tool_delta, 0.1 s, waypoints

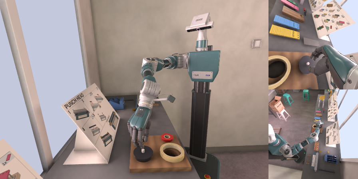R 17 344 487, 1 100 1, -56 1 -83, 28, tips 15 25 124, 24 68 126, 6 68 125, -10 40 66, -21 39 60. Base. Camera 432, -1 25 97, 100 6 0

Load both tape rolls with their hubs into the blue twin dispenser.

R500500516500500501497t500501500i500498500m500499500r500500500l501499501 B500499500
